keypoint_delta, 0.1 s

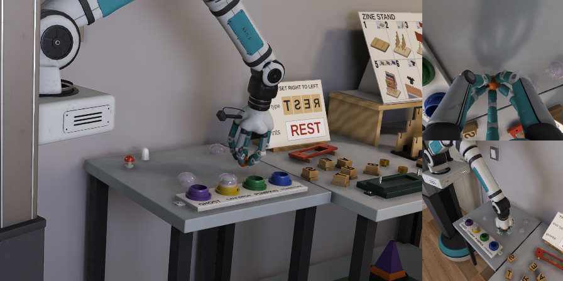R 135 531 1821, -13 98 16, 55 -6 83, 22, tips 0 -19 146, 20 -6 147, 12 16 147, -11 14 146, -20 -7 146. Base. Camera 1427, 2 26 97, 100 -8 0

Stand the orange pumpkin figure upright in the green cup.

R486493517535502481518506456t500506497i490502496m496493496r505495496l508502497 B500500500
